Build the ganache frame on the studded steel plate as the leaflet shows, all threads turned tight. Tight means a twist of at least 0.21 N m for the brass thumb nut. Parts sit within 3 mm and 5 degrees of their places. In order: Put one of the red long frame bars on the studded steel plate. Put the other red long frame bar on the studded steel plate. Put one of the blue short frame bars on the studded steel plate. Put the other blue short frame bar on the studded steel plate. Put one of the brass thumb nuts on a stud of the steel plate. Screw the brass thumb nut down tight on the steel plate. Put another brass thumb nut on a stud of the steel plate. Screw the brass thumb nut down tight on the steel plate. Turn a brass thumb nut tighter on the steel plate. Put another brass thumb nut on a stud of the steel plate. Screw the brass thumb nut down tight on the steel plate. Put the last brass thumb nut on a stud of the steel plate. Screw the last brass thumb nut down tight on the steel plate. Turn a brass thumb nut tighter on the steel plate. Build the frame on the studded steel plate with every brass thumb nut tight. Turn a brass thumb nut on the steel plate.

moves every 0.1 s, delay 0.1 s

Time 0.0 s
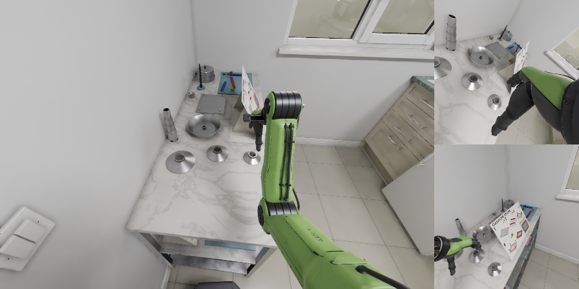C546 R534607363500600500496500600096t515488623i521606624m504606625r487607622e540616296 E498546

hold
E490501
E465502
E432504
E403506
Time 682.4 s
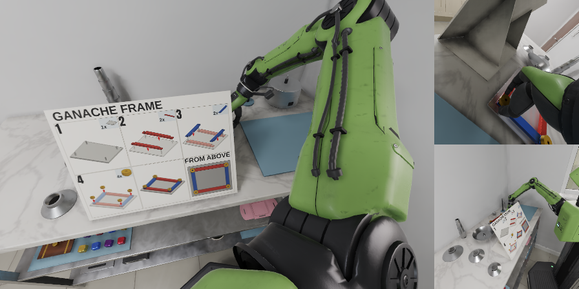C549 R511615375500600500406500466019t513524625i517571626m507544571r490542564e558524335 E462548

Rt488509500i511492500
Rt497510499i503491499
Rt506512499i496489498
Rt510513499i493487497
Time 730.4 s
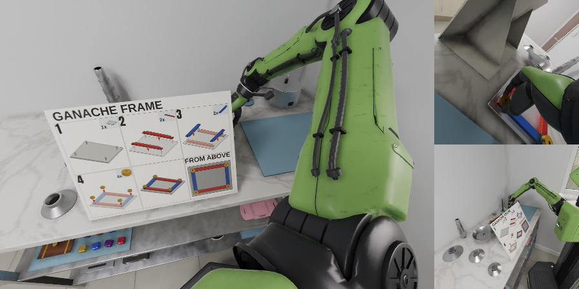C549 R511615375500600500406500466011t510529625i517565626m507544571r490542564e558524335 E462548

Rt504495500i499506500
R500500500500501500500t502495500i501505500
Rt495498500i507503500
Rt487502500i512498500
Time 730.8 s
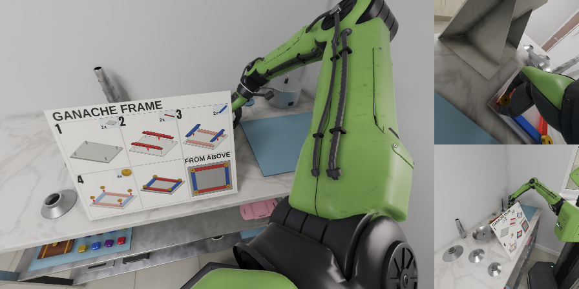C549 R511615375500600500406500466017t515525625i515570626m507544571r490542564e558524335 E462548

Rt484506500i515494500
Rt488508499i511492499
Rt497510500i503491499
Rt506512499i496488498
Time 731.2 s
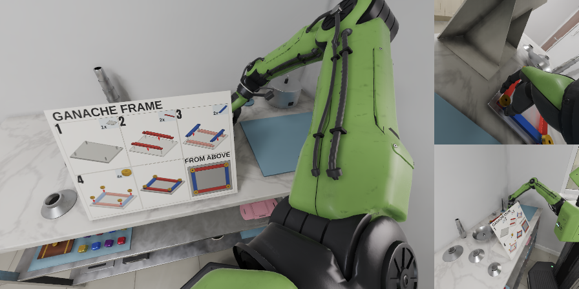C549 R511615375500600500406500466012t499528625i531565626m507544571r490542564e558524335 E462548

Rt510513499i493487497
Rt511508500i494491498
Ri495492497
Rt511507499i494493497
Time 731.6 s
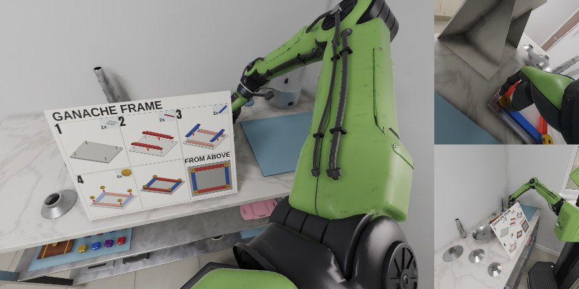C549 R511615375500600500406500466003t501534625i528560626m507544571r490542564e558524335 E462548

Rt512508498i494493496
Rt513508497i493493496
Rt514508497i494492496
R499500500t515509497i494491497
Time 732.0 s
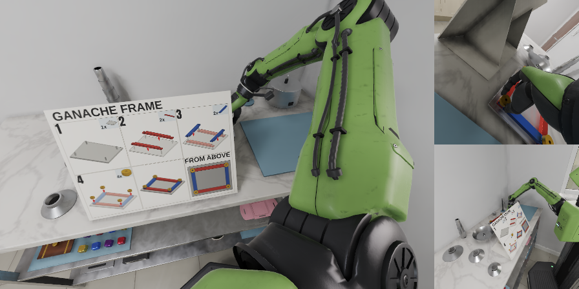C549 R511615374500600500406500466007t503532624i523563625m507544571r490542564e558524335 E462548

Ri494490497
Rt513512497
Rt509511498i498490497
Rt507504499i499497499
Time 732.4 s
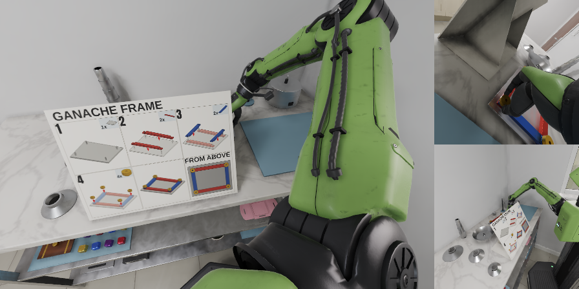C549 R511615375500600500406500466011t509529624i516565625m507544571r490542564e558524335 E462548

Rt506496500i499504500
Rt506494500i499506500
hold
hold
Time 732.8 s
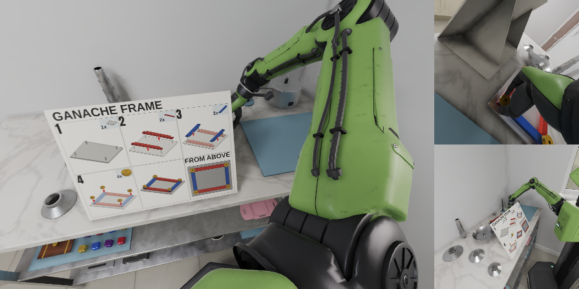C549 R511615375500600500406500466017t515524624i515569625m507544571r490542564e558524335 E462548

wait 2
Rm500500501
Rm499500502r500499502
hold
Rr500499502
Rt500496501i501504501m500500503
Rt499486502i500515502m499504523
